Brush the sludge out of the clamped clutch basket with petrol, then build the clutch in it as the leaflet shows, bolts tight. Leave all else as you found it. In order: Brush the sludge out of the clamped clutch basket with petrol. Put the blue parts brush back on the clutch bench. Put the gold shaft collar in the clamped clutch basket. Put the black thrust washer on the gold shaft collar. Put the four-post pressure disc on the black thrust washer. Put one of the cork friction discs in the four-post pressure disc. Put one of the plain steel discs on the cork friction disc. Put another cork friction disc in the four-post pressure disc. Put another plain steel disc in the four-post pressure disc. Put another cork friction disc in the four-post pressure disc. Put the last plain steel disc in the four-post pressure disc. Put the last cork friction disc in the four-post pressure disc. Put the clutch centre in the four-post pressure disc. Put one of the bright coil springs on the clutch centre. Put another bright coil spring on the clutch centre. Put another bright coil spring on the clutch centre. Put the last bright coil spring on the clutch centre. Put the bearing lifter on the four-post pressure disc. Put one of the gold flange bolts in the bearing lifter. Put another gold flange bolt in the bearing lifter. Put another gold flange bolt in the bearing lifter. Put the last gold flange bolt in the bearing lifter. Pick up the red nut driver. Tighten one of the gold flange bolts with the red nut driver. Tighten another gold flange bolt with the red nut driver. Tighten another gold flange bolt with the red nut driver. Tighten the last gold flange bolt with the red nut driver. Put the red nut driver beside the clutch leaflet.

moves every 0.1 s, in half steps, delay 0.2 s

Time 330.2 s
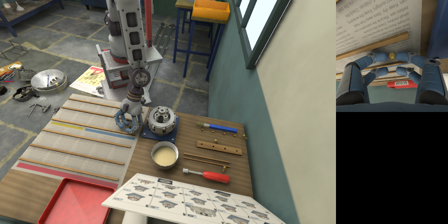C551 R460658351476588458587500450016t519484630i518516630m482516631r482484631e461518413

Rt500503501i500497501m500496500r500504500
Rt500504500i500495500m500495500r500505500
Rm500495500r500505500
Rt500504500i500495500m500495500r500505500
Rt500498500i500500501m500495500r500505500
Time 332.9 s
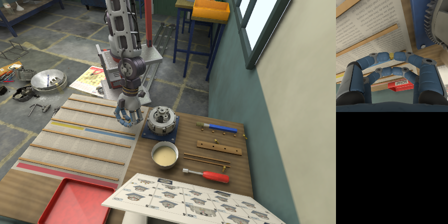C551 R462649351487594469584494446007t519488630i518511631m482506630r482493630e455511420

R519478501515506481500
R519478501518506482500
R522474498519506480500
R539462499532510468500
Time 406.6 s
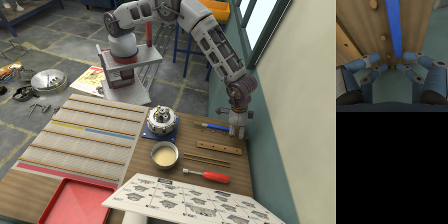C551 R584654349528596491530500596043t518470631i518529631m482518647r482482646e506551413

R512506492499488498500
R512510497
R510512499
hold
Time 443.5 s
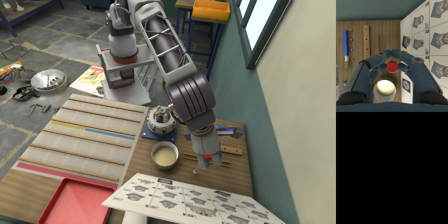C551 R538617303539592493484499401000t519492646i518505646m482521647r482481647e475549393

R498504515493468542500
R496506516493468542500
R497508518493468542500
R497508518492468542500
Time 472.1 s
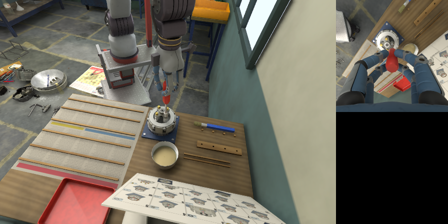C551 R501595352500600500564500423012t518485646i518514646m482514646r482486646e461506432

R500500500500380500500
R500502500500380500500
R500502500498382501500
R500500500498382501500
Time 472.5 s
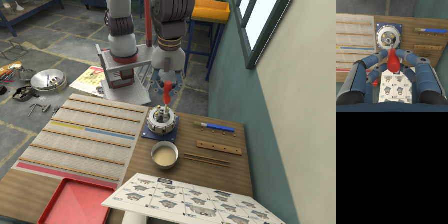C551 R502595351500600500600500501017t518484646i518516646m482516646r482483646e461506432

R500500500500382500500
R500502500500382500500
R500502500498382501500
R500500500498380501500
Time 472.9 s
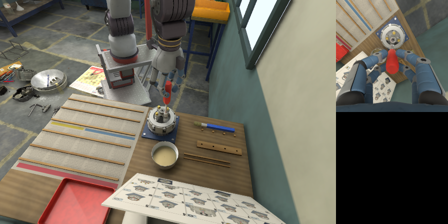C551 R501595351500600500571500571017t518484646i518516646m482516646r482483646e461506432

R502500499500388500500
R500500500500430500500
hold
hold
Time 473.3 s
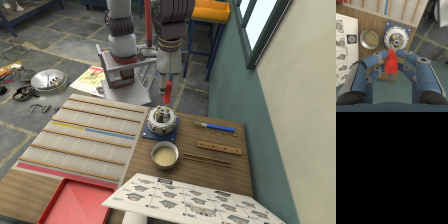C551 R502596351500600500481500598017t518484646i518516646m482516646r482483646e461506431

R499500498500500500500
hold
hold
hold
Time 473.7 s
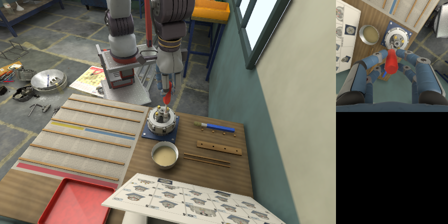C551 R501596351500600500470500595017t518484646i518516646m482516646r482483646e461506431

Rt500503500i500498500m500497500r500502500
Rt500504500i500496500m500496500r500504500
Rt500504500m500495500
Rt500504500i500496500m500495500r500504500
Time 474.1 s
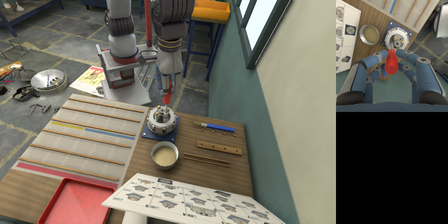C551 R501596351500600500470500595017t518484646i518516646m482516646r482483646e461506431

Rt500501500i500499500m500499500r500502500
Rt500507497i500489496m500490496r500510496
Rt500516492i500477488m500477488r500523488
Rt500519490i500473485m500472484r500527485
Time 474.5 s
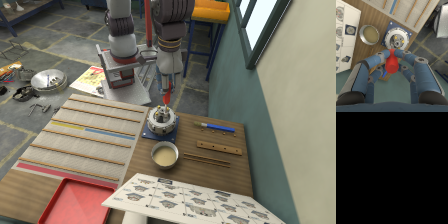C551 R501596351500600500470500595007t518489646i518512646m482511647r482488646e461506431

R500500500500504500500t500516492i500478488m500477487r500523488
R500500500500512500500t500514493i500480489m500479488r500521489
R501500502500524500500t499513494i500481490m500481490r500519490
R501498502500540500500t499512495i500482491r500518491
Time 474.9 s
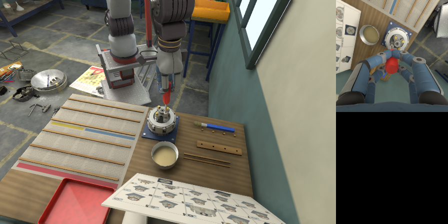C551 R501596351500600500471500596000t519494644i518505644m482505644r482494644e461506431

R500498500500562500500t499511495i500483492m500483492r500517492
R500500500500590500500t499510496i500485493m500485493r500515493
R500500500502608499500t499508496i500487494m500487494r500513494
R500500500502616499500t499505497i500491496m500491496r500509496
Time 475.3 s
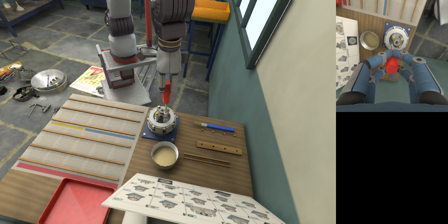C551 R502596351500600500494500600000t519495645i518506644m482505644r482494644e461506432

R500500500500618500500t499503499i500494498m500494498r500506498
R500500500500616500500t499502499i500496499m500496499r500504499
R500500500502616499500t499501500i500498500m500498499r500503500
R500502500502618499500t499500500i500499500m500499500r500502500
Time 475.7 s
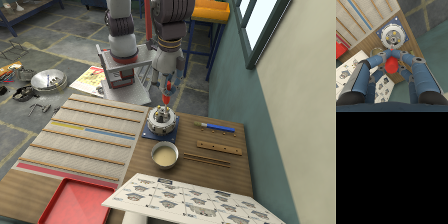C551 R502596351500600500575500566000t519494645i518506645m482506645r482493645e461506432

R500502500500618500500r500501500
R500500500500616500500t500499500i500500501m500501500
R500502500500616500500i500501500r500499500
R500502500502618499500
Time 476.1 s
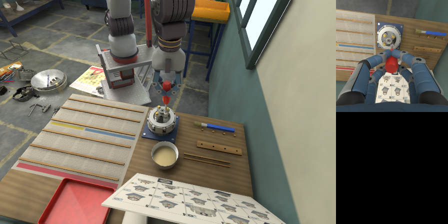C551 R502596351500600500599500485000t519493646i518507645m482507646r482493645e461506431

R500502500502618499500i500501500
R499502498500616500500
R500500500500616500500i500499500m500499500r500501500
R500500500500618500500t499501500i500498500m500498500r500502500
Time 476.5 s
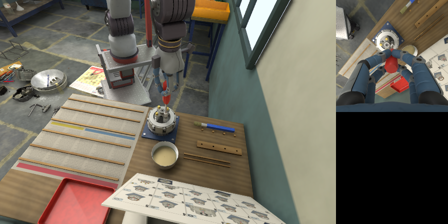C551 R502596351500600500552500414000t519492646i518507645m482507645r482492645e461506431

R500502500500618500500
R500502500500616500500i500499500
R500502500500616500500m500499500r500501500
R500502500500618500500t499500500i500501500m500500499r500500499
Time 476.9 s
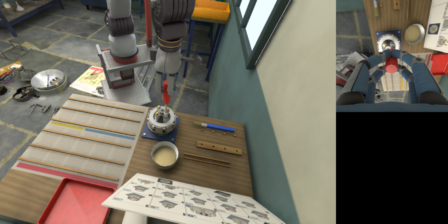C551 R502596351500600500467500405000t519492646i518507645m482507646r482493646e461506431

R500502500502618499500r500499500
R500502500502616499500m500501500
R500502500500616500500
R500500500500618500500i500501501
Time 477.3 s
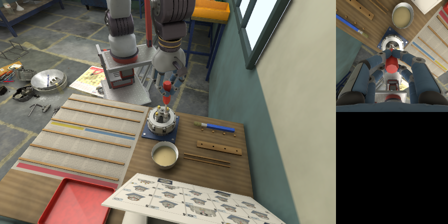C551 R502596351500600500407500464000t519492646i518507645m482507646r482493645e461506431

R500500500500618500500
R500502500500616500500t500499501
R500502500500594500500t500499500
R500502500500550500500
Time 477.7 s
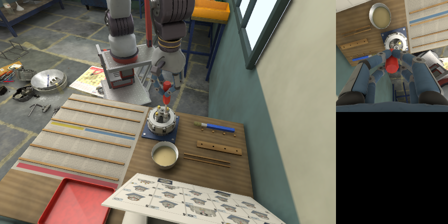C551 R501596351500600500413500549000t519492646i518507646m482508646r482492645e461506431

Rr500499501
hold
hold
Ri500501500
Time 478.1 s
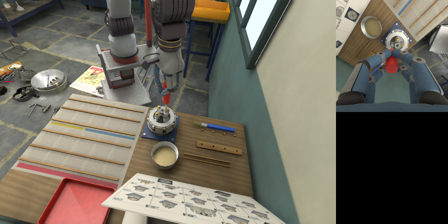C551 R502596351500600500442500581000t519491646i518507646m482508646r482492646e461506432

Rt500497501i500504501m500504501r500496501
Rt500494501i500508501m500507501r500493501
Rt500492501i500509501m500508501r500492501
Rt499493500r500493500
Rr500495500
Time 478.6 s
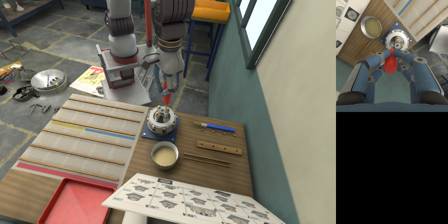C551 R502596351500600500441500581005t519489646i518510646m482511646r482490646e461506431

Rt500499500r500498500
hold
Rt500501500
Rr500501500
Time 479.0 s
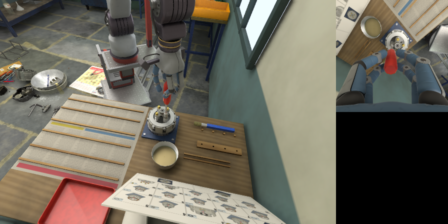C551 R502596351500600500441500581018t518483647i518516647m482516647r482483647e461506431

R500498500500492500500
R500500500500474500500
R500500500500446500500
R500500500500412500500
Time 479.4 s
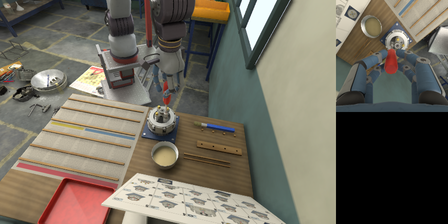C551 R502596351500600500437500578017t518483647i518517647m482516647r482483647e461506431

R500500500500390500500
R500500500500382500500
R500500500500380500500
R500500500498380501500
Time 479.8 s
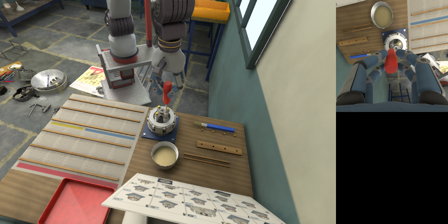C551 R502596351500600500402500521017t518483647i518517647m482516647r482484647e461506431

R500500500498382501500
R500500500500382500500
R500500500500380500500
R500500500500380500500
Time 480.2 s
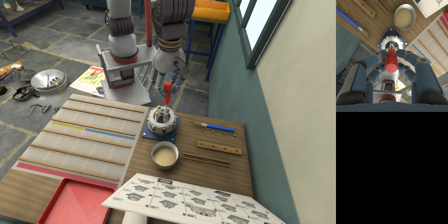C551 R502596351500600500422500438017t518483647i518517647m482516647r482484647e461506431

R500500500500382500500
R500500500500382500500
R500500500500380500500
R500500500498380501500
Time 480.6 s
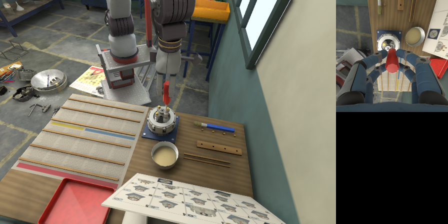C551 R502596351500600500499500400017t518483647i518517647m482516647r482484647e461506431

R500500500498380501500
R500498500500382500500
R500500500500382500500
R500500500500380500500
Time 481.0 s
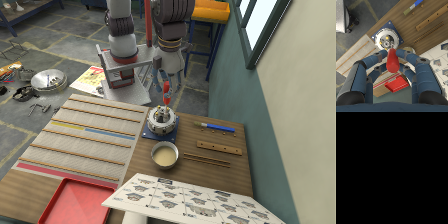C551 R502596351500600500578500437017t518483647i518517647m482516647r482484647e461506432

R500500500500380500500
R500502500500382500500
R500500500498382501500
R500500500498380501500
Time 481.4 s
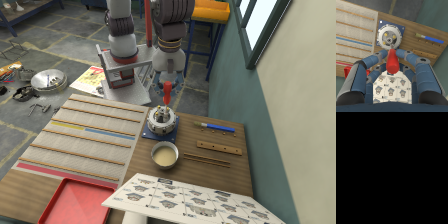C551 R502596351500600500598500521017t518483647i518517647m482516647r482484647e461506431

R500500500500380500500
R500500500500382500500
R500500500498382501500
R500500500498380501500
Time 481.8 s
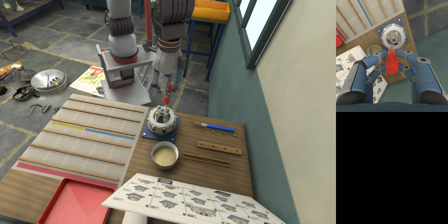C551 R502596351500600500546499589017t518483647i518517647m482516647r482484647e461506431

R500500500500402500500
R500500500500450500500
hold
hold
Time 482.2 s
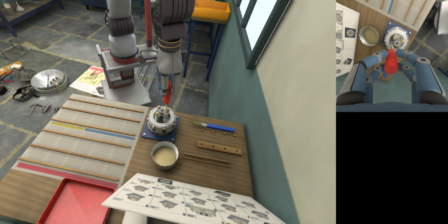C551 R502596351500600500472500596017t518483647i518517647m482516647r482484647e461506431

R500500500500500500500
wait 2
Rt500503500i500497500m500496500r500503500
Rt500505500i500495500m500494500r500505500
Ri500495500r500505500
Ri500498500m500498500r500502500
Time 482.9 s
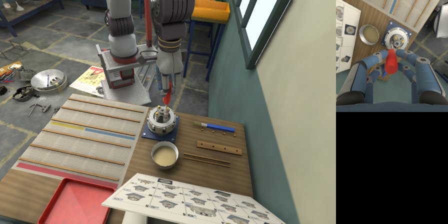C551 R502596351500600500470500595017t518484647i518516647m482516647r482484647e461506431

Rt500507497i500489495m500489495r500511495
Rt500501500i500499500m500499500r500501500
Rt500503499i500495498m500494498r500505498
Rt500509496i500486494m500486494r500513494
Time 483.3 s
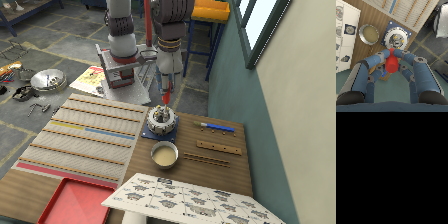C551 R502596351500600500470500595003t518490646i518509645m482508646r482491645e461506431

Rt500516492i500476488m500476487r500523488
Ri500479489m500479488r500521489
R500500500500504500500t500511495i500483492m500483491r500518491
R500500500500510500500t499509496i500487493m500486493r500515493
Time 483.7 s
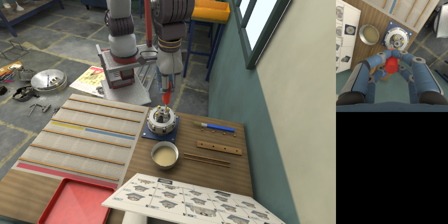C551 R502596351500600500470500595000t519493645i518505644m482505645r482493645e461506431

R500500500500524500500t499507497i500489495m500488494r500513494
R500498500500540500500t499506498i500491496m500491496r500511496
R500498500500562500500t499505498i500493497m500492496r500509496
R500500500500590500500t499504498i500494497m500494497r500508497
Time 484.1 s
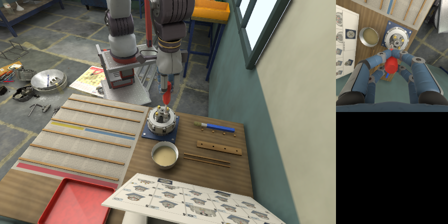C551 R502596351500600500483500599000t519493645i518505645m482505645r482493645e461506431

R500500500502610499500t499503499i500496498m500496498r500506498
R500500500502616499500t500501500i500498499m500498499r500504499
R500500500500616500500i500499500m500499500r500502500
R500500500500616500500t499500500m500499500r500501500
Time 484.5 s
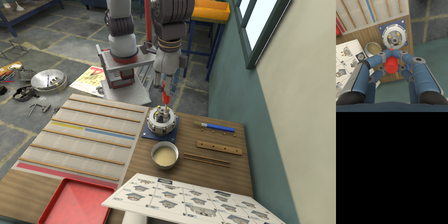C551 R502596351500600500550500587000t519493645i518506645m482506645r482493645e461506431

R500500500502618499500t499500500i500500501m500501500
R500500500502618499500r500501500
R500500500500618500500t500499500i500501500r500499500
R500502500500616500500
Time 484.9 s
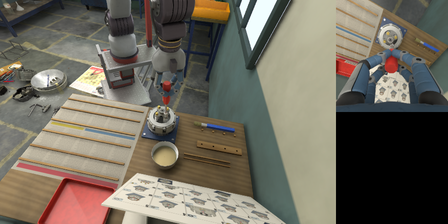C551 R502596351500600500598500518000t519492646i518507646m482507646r482493646e461506431

R500502500502616499500i500501500
R500500500502618499500m500501500
R500500500500618500500t499501500i500498500m500498500r500502500
R500500500500616500500t499503500i500497499m500497499r500504499
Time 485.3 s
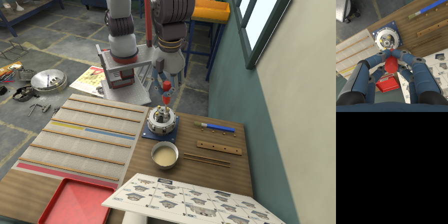C551 R502596351500600500583500445000t519492646i518507645m482507646r482492646e461506431

R500500500500616500500m500496499
R500502500500618500500t500502499i500498499m500498499r500503499
R500502500500618500500t500500499i500499499m500499499r500501499
R500502500502616499500r500501500
